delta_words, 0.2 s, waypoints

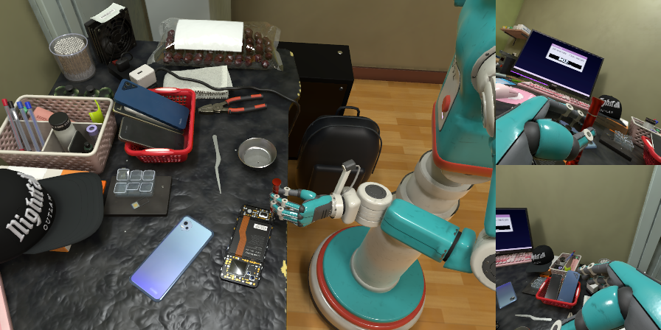R 66 288 687, -17 61 -77, -98 -5 17, 63, tips 10 -8 81, 14 69 82, 3 70 83, -8 70 80, -19 69 68. L 62 538 345, -86 10 49, 50 27 82, 6, tips 13 -26 81, 13 -43 84, 2 -41 84, -8 -38 80, -14 -26 40. Camera 632, 2 80 60, 100 -2 0

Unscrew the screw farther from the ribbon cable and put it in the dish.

R right 0 tipaway 0 L down 1 away 2 ccw 17 close 6t498487494i500511497m500506498r500501500l501500500
